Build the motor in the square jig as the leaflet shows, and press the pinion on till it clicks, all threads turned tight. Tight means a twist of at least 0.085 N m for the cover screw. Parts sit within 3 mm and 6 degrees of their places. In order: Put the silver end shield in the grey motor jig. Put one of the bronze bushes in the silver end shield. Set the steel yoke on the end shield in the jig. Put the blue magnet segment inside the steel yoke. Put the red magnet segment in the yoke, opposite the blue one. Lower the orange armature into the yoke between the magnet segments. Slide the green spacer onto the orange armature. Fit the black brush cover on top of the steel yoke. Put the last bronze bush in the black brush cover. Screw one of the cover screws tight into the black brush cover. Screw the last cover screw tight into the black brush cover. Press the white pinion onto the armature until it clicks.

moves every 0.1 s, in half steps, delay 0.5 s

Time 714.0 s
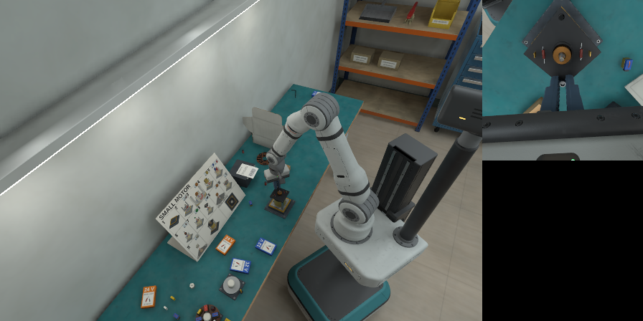C547 R514790468500600500404500474009e548650438

R500500500500616500500
R500500500500616500500
R500500500500616500500
R500500500500616500500
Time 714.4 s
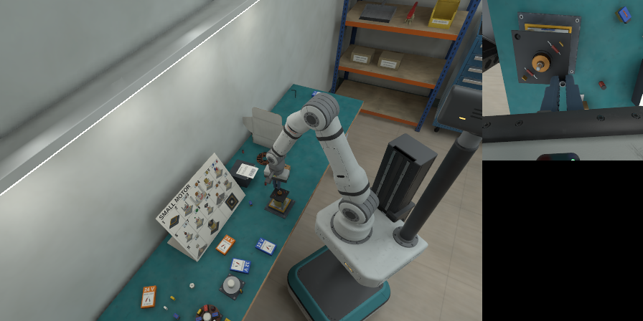C547 R514790468499600500413499549009e548650438

R502500498500616500500
R502500498500616498500
R500500498500616498500
R500500498500616500500
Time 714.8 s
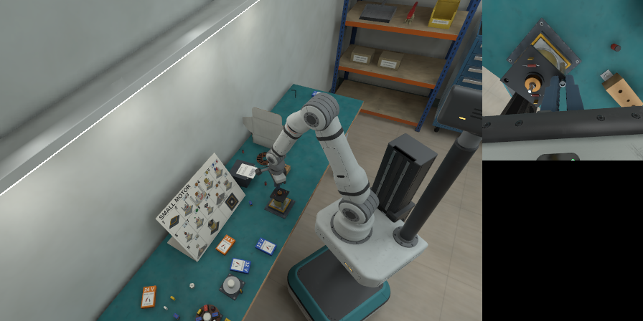C547 R513790468499600500477500597009e548650438

R500500498500614500500
R500500498500614500500
R500500498500616500500
R500500498500616500500
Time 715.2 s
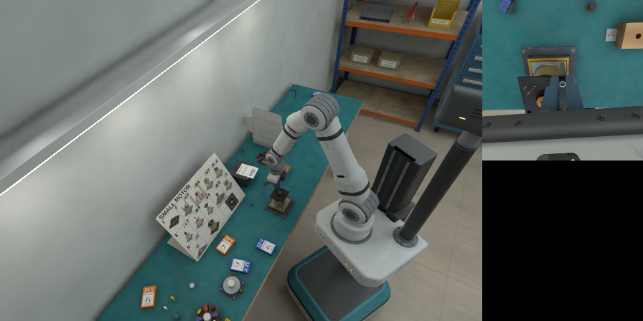C547 R514790468500600500556500583009e548651438

R500500498500616500500
R500500498500616500500
R500500498500616500500
R500500498500616500500
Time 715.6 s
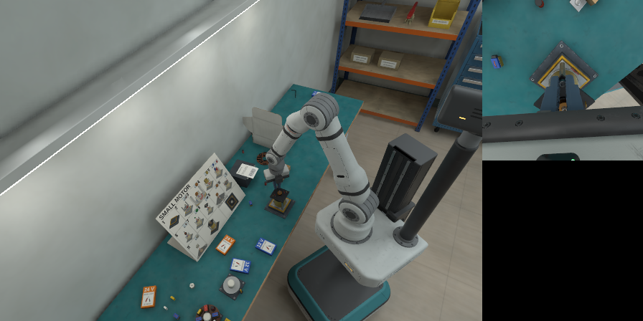C547 R514790468500600500599500515009e548651438

R498500498500616500500
R498500498500616500500
R498500498500616500500
R498500500500608500500
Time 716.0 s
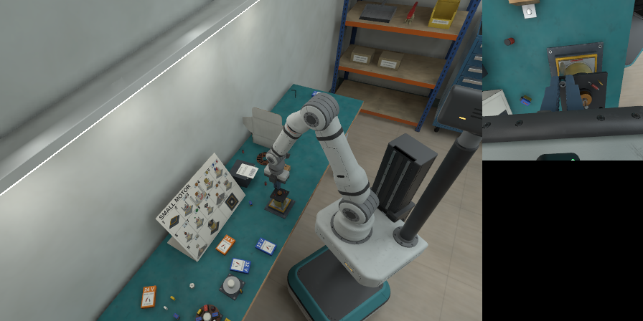C547 R514790468500600500578500437009e548651438

R498500500500570500500
hold
R498500500500504500500
hold
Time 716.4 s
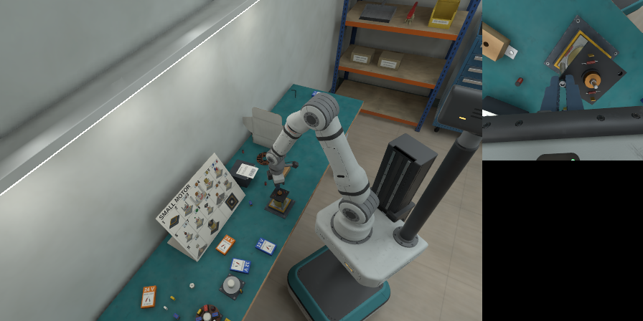C547 R514790468500600500506500400009e548651438

R498500500500500500510
R498500500500500500506
hold
hold
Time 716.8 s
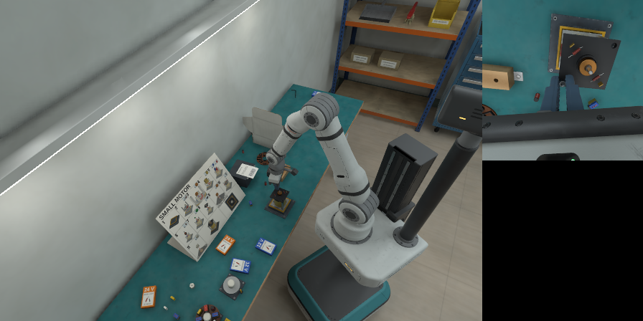C547 R514790468500600500465500406009e548651438

R502498500500492500500
R500498500500454500500
R500500500500412500500
R500500500500390500500
R500500500500384500500
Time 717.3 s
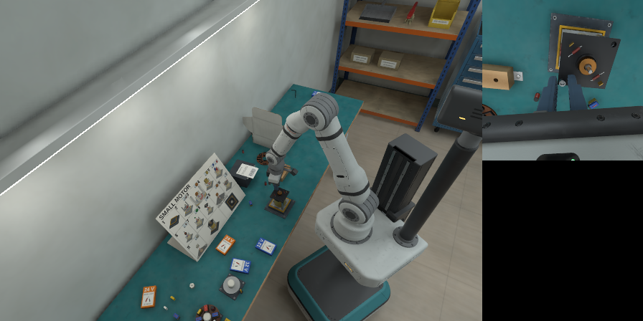C547 R513790468500600500465500406015e548651438

R500500500500384500500
R500500500498384500500
R500500500498384500500
R500500500500384500500
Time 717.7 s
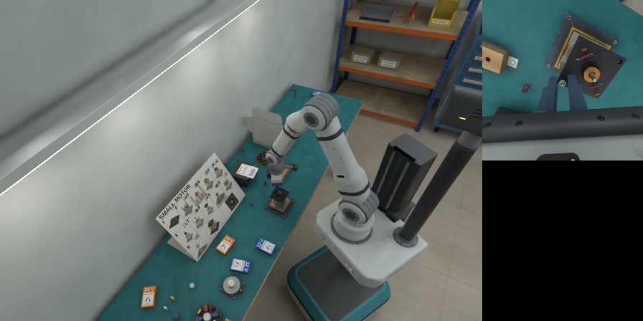C547 R514790468500600500506500400015e548651438

R500500500500384500500
R500500500500384500500
R500500500500384500500
R500500500500384500500
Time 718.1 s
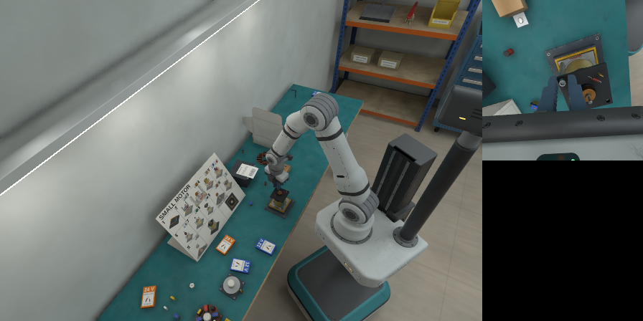C547 R514790468500600500578500437015e548651438

R500498500500384500500
R500500500498386500500
R500500500498386500500
R500500500500384500500
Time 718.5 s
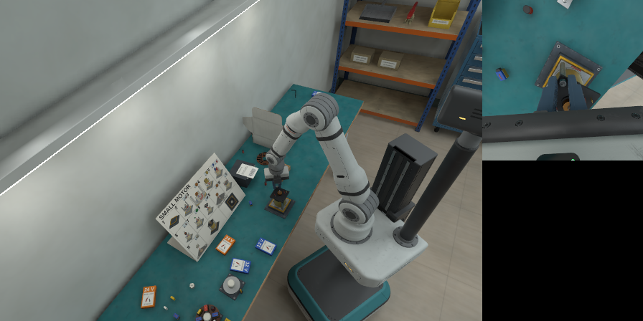C547 R514790468500600500599500515015e548651438

R500498500500384500500
R500500498500384500500
R500500500500384500500
R500500500500384500500
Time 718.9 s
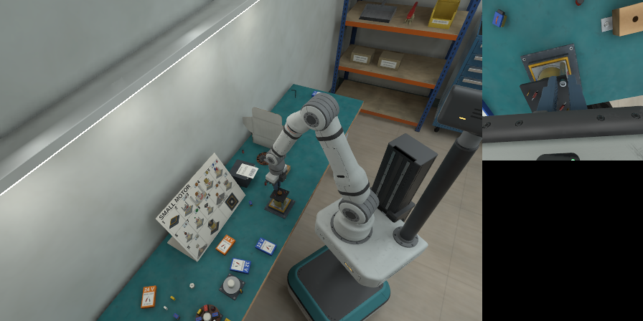C547 R514790468500600500557500582015e548651438

R500500500500384500500
R500500500500384500500
R500500500500384500500
R500498500500384500500
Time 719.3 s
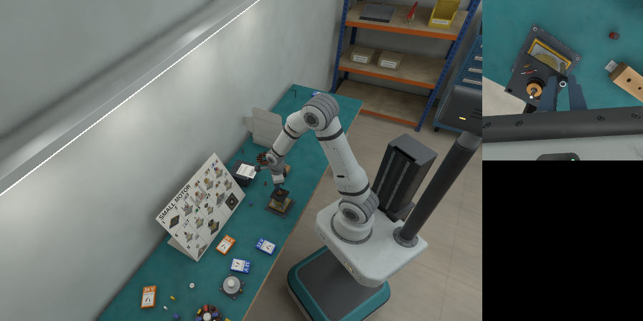C547 R513790468500600500477500597015e548651438

R500500500500384500500
R500500500500392500500
R500500500498430500500
hold
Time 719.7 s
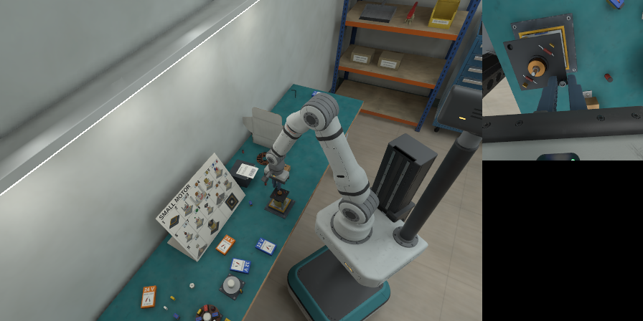C547 R513790468500600500413500549015e548651438

hold
R500500500500500500485
hold
hold
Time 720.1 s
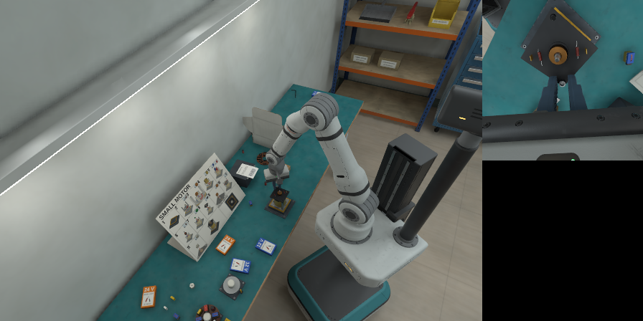C547 R513790468500600500404500474015e548651438

hold
hold
hold
R500500500500508500500
R500500500502546500500
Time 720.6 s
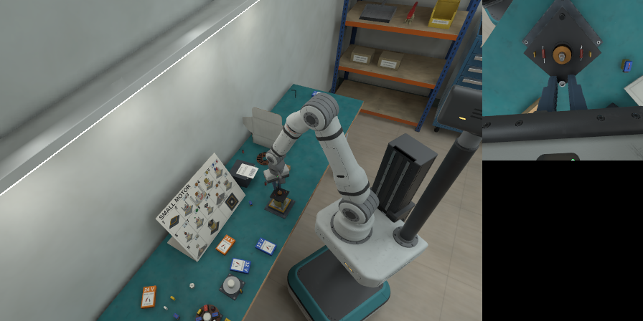C547 R514790468500600499405500469012e548651438

R500500500502588500500
R500500500500610500500
R500500500500616500500
R500500500500616500500
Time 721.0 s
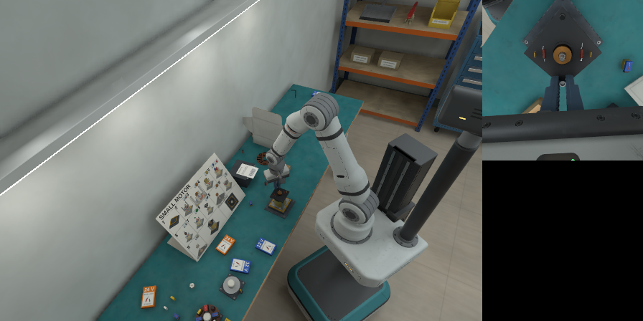C547 R514790468500600499405500469009e548651438

R500498500502616500500
R500498500500616500500
R500498500500616500500
R500498500500616500500
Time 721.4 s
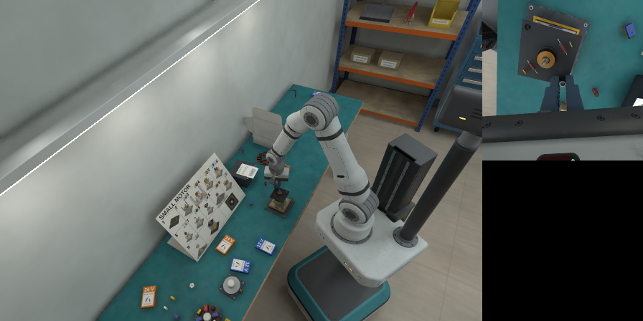C547 R514790468500600500405500530009e548651438

R500498500500616500500
R500498500500616500500
R500498500500616500500
R500498498500616498500
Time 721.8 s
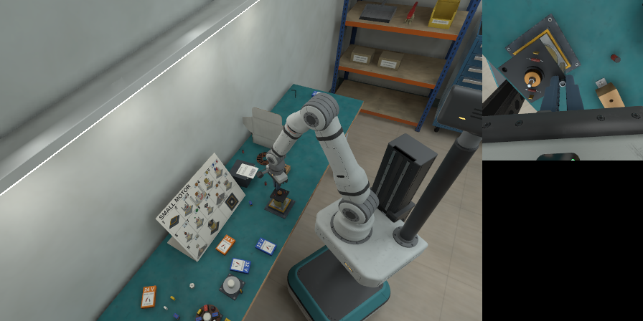C547 R514790468500600500458500591009e548651438

R500498498500616498500
R500498500500614500500
R500498500502614500500
R500498500502616500500
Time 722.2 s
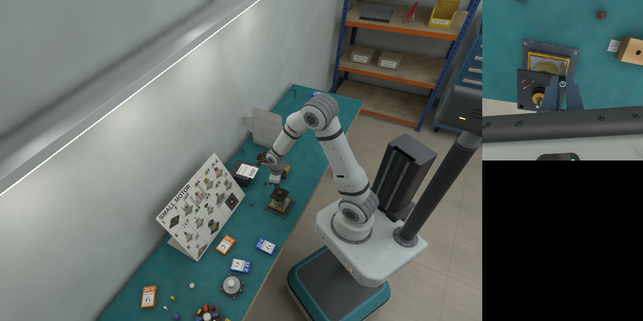C547 R514790468500600500538500592009e548651438

R500498498500616500500
R500498500500616500500
R500498500500616500500
R500498500500616500500
